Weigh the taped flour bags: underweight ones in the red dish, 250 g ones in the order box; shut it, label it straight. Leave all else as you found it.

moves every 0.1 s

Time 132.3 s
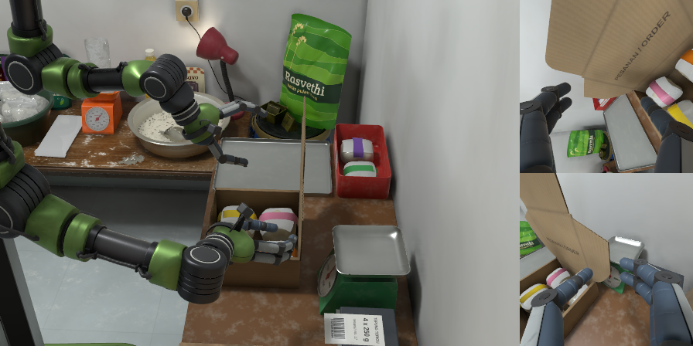C536 R510716492577534554558500418038t500472646i512527647m488527647e397677471 L496702558588542521467587462099t500559646i512442647m488443647e375677589

L522476494514521497500
L522476494515520497500
L523477493515520496500
L527478493514520496500
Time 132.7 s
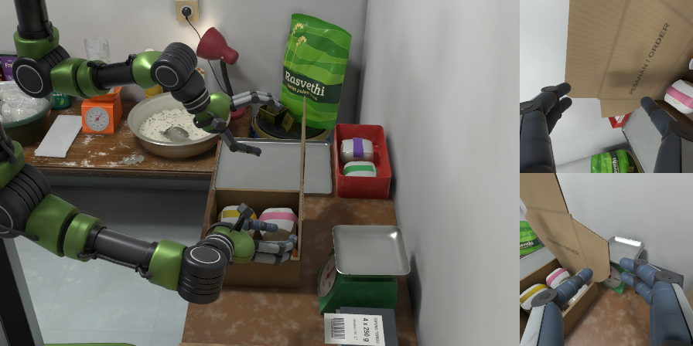C536 R510716492577534554557500418038t500472646i512527647m488527647e397677471 L504694556593537507464592485099t500559646i512442647m488443647e380677586

L531480494513519496500
L537488495510514498500
L542496496506509498500
L541505497
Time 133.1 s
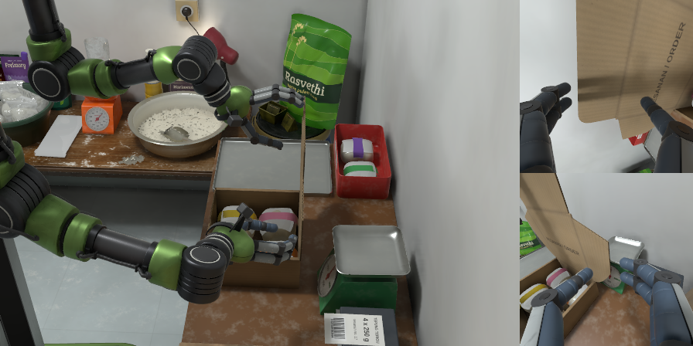C536 R510716492577534554557500418038t500472646i512527647m488527647e397677471 L517691554594534496466594500099t500559646i512442647m488442647e389677582

L536510498501502498500
L523513499500500496500
L511513500500500493500
L501511501500500488500
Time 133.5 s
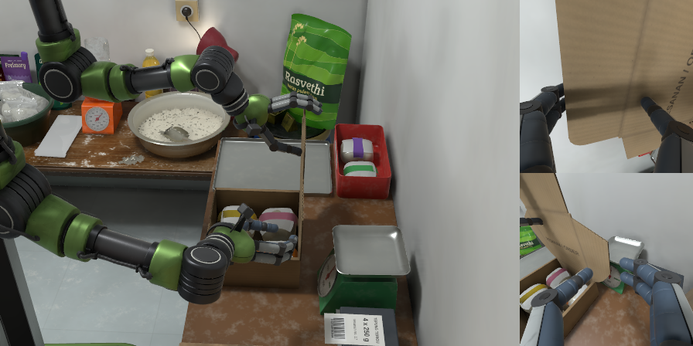C536 R510716492577534554558500418038t500472646i512527647m488527647e397677471 L525695553595530496470595501099t500559646i512442647m488442647e395677581

L494508501499500484500
L490506501499500480500
L488505501499500477500
L486507501499500479500
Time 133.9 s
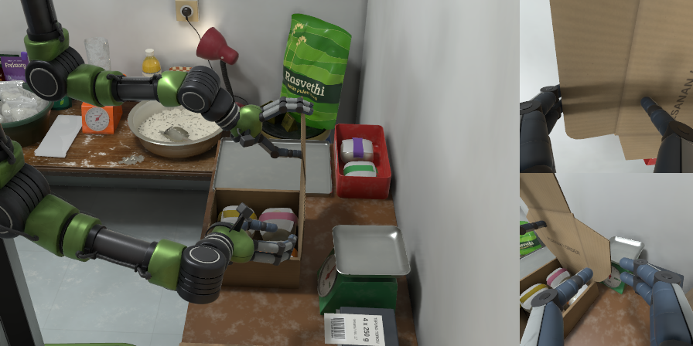C536 R510716492577534554558500418038t500472646i512527647m488527647e397677471 L522697554600509496491600501100t500559645i512441647m488441647e387677583

L483509501499500483500
L479512501t500501500m500501500
L475515501500500497500i500502500m500502500
L474520502500500502500t500502500m500504500
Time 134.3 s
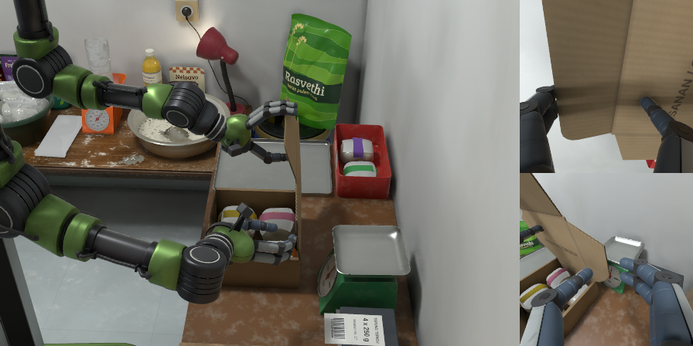C536 R510716492577534554558500418038t500472646i512527647m488527647e397677471 L516699554600498496502600500106t500559646i512436645m488436645e380677586

L474524502500500505500i500507501m500507501
L476529502500500507500i500511502m500511502
L479534502501500509500i500515504m500515503
L484535502501500510500i500517504m500517504
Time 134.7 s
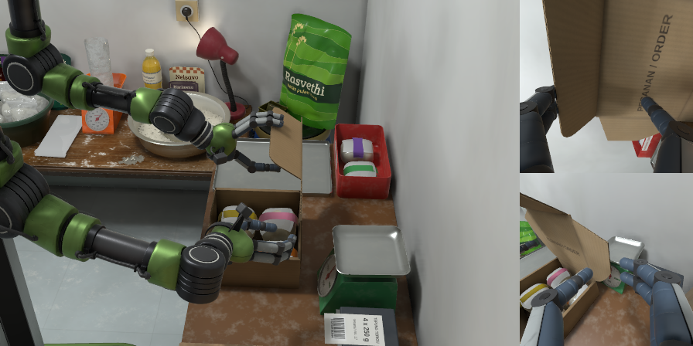C536 R510716492577534554558500418038t500472646i512527647m488527647e397677471 L509707554600505496495600500103t500560646i512439646m488439645e374677588

L487533501501500510500i500513503m500513503
L489532501501500511500i500510502m500510502
L492532501501500511500
L497530500500500511500i500506501
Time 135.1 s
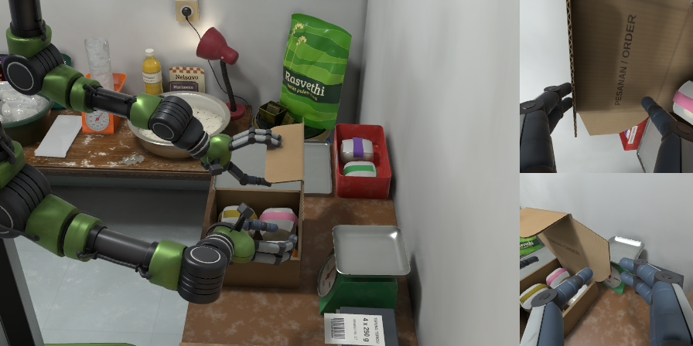C536 R510716492577534554558500418038t500472646i512527647m488527647e397677471 L506717554599516496484599501097t500560646i512446648m488446647e374676588

L501528500500500510500m500504501
L502520500500500508500i500503500
Lm500502500
Li500502500m500502500
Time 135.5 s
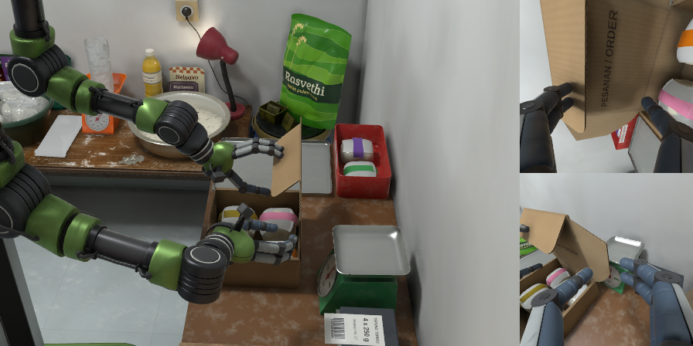C536 R510716492577534554557500418038t500472646i512527647m488527647e397677471 L506723554597523496477597501098t500560646i512445647m488445647e377677587

Li500502500m500502500
Li500502500m500502500
Li500502500m500502500
Li500501500m500501500
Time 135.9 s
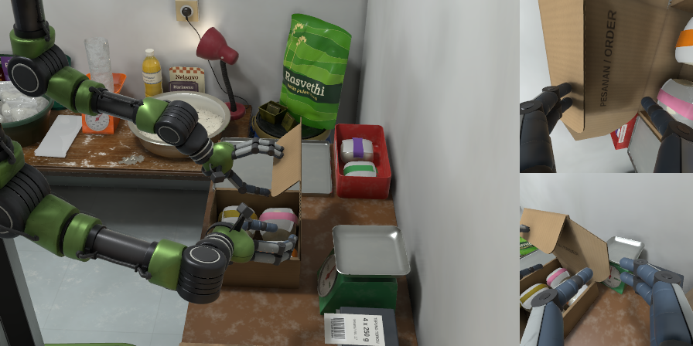C536 R510716492577534554558500418038t500472646i512527647m488527647e397677471 L506723554597523495477597501099t500560646i512444647m488443647e377677587

hold
R500500501
Li500502500m500502500
Li500502500m500502500
R499499501 Li500502500m500502500
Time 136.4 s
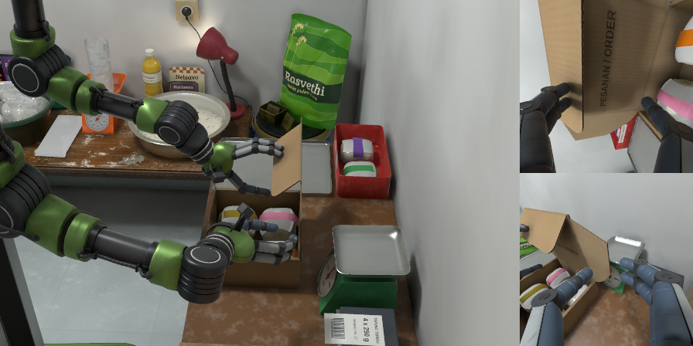C536 R510716492577534554558500418038t500472646i512527647m488527647e397677471 L506723554597524495476597501100t500560646i512442646m488442646e377677587

hold
hold
L487499501t500492500i500501500m500501500
L473498502t500488500
